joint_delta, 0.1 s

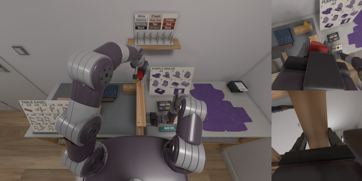R joints 17 70 52 64 -106 -88 -6, 324 -48 141, 2 100 -1, -100 2 0, 70. L joints -27 27 4 88 -1 33 1, 546 -55 440, 43 -21 -88, -44 -90 0, 46. Torso joints 855. Base. Head -1 53. Camera 17 -3 922, 60 -1 -80, -2 -100 0

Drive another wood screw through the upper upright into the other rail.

R500501499499499499501489 L500499502503499496501490 B500500500
